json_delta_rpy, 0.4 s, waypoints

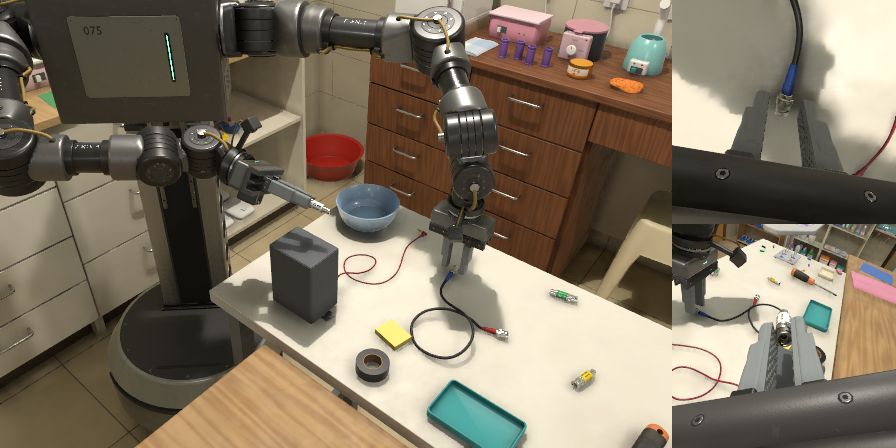R 488 335 1029, 49 85 -20, 80 -35 48, 13. L 458 629 846, 0 0 -100, -63 -77 0, 26. Camera 1286 311 1571, -80 8 -60, 8 100 2

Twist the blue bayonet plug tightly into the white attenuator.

{"right": {"position": {"x": 0.2, "y": -0.2, "z": 0.6}, "rotation": {"roll": 0.1, "pitch": 0.0, "yaw": 0.0}, "grip": 0.00}, "left": {"position": {"x": -0.4, "y": -0.5, "z": -11.8}}}
